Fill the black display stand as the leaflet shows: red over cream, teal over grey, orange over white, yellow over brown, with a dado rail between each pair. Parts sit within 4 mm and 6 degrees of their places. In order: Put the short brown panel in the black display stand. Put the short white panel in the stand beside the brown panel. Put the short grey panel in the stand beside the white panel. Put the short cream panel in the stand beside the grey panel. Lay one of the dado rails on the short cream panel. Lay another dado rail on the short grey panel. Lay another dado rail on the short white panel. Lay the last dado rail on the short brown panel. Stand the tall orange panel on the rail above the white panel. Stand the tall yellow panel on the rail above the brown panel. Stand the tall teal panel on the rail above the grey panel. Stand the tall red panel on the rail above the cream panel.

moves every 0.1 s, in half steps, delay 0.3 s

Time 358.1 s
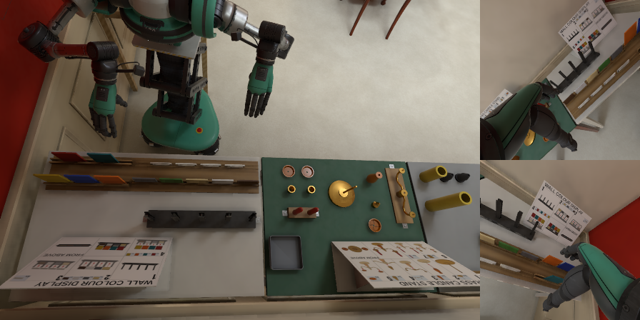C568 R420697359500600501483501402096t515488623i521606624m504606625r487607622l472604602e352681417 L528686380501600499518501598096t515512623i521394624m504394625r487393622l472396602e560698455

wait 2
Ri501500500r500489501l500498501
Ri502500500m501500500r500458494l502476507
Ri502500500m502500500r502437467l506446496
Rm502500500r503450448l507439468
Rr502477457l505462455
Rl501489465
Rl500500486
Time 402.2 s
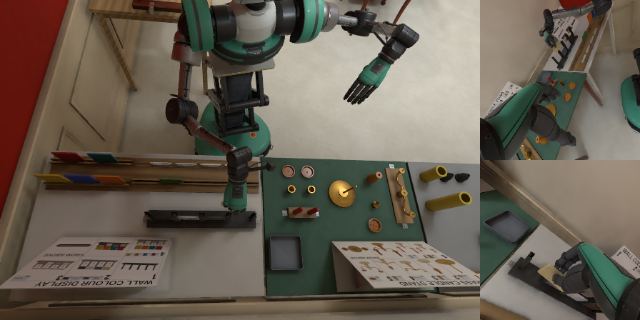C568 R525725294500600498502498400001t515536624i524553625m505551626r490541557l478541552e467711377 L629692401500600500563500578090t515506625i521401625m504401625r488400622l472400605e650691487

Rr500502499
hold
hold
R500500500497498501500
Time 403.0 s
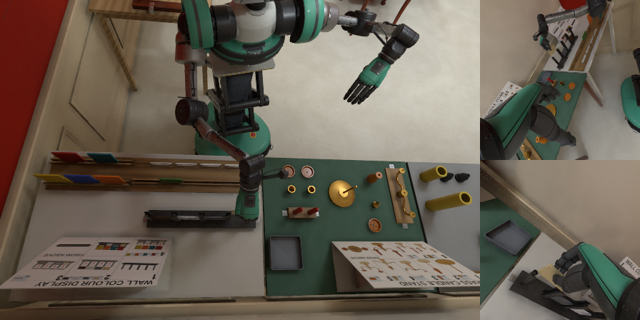C568 R532724288499600495503495400001t515536624i523553625m505551626r490543556l478542551e477705374 L629692401500600500563500578090t515506625i521401625m504401625r488400622l472400605e650691487

R500500500498492506500
R500502500
R499504502500498500500
R499508502
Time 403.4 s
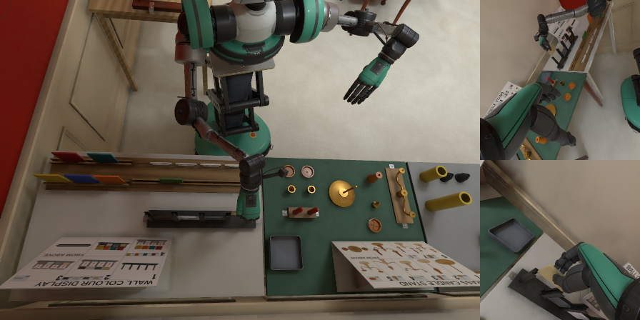C568 R532724288495600495509495401001t515536624i523553625m505551626r490543556l478542551e477705373 L629692401500600500563500578090t515506625i521401625m504401625r488400622l472400605e650691487

R500510500
R500512500
R500514500
R500516500
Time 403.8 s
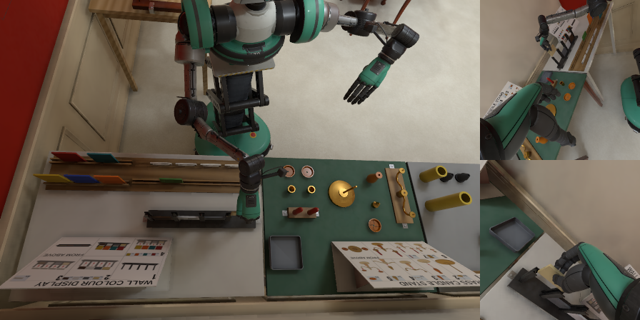C568 R532725288495600494511495401001t515536624i523553625m505551626r490543556l478542551e476706374 L629692401500600500563500578090t515506625i521401625m504401625r488400622l472400605e650691487

R500514500t499516494m500490494
R500510500
hold
hold
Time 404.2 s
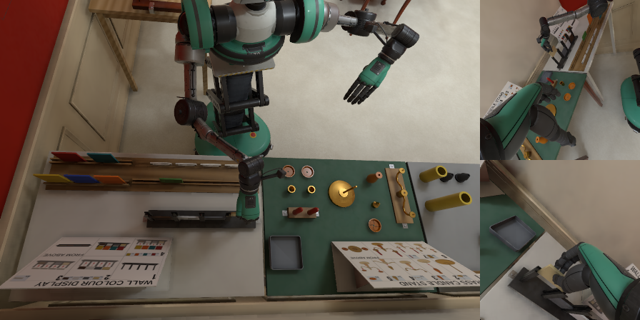C568 R532728288495600494511495401001t515536624i523553625m505551626r490543556l478542551e476707374 L629692401500600500563500578090t515506625i521401625m504401625r488400622l472400605e650691487

hold
R500506500
R500516500
R500530500
R500540500
